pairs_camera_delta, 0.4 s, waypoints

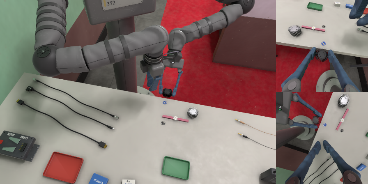R 58 -26 868, 2 58 82, 33 77 -55, 9. L 139 0 983, -15 98 14, -97 -17 15, 44. Camera 820, -2 -58 -82

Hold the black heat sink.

R: position x=+41 y=+26 z=+36 rotation rx=+0.5 ry=+12.5 rz=+16.9 grip=+1 | L: position x=+0 y=+10 z=+16 rotation rx=+0.0 ry=+0.3 rz=+0.4 grip=-10
